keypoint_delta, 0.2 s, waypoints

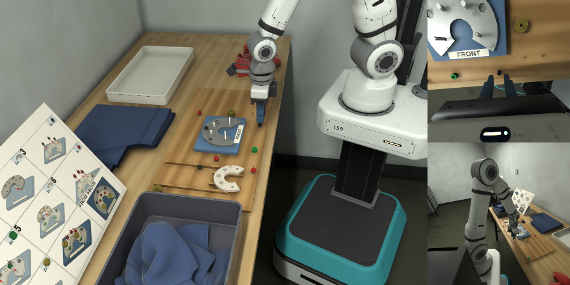R 103 666 970, 0 100 0, 22 -1 98, 22. Base. Camera 721, -4 62 79, 100 6 0

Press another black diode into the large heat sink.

R500501500500499500500499500 B500500500
